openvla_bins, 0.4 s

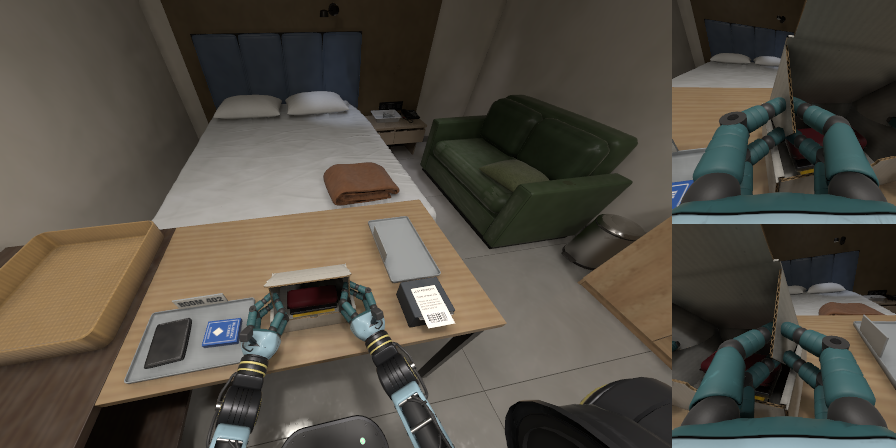R 35 178 613, -43 -65 63, 90 -24 36, 0, tips 19 -9 131, 19 3 129, -19 5 129, -19 -7 131. L -164 203 588, 9 -69 72, 99 0 -12, 0, tips 19 8 131, 19 -4 130, -19 -5 128, -19 7 131. Base. Camera 1458, 0 -71 -70

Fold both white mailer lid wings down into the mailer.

129 128 128 128 128 128 8 128 103 140 128 154 143 128 156 146 128 98 147 128 128 128 128 128 128 0 128 128 127 128 128 128 129 127 129 129 127 127 128 128 128
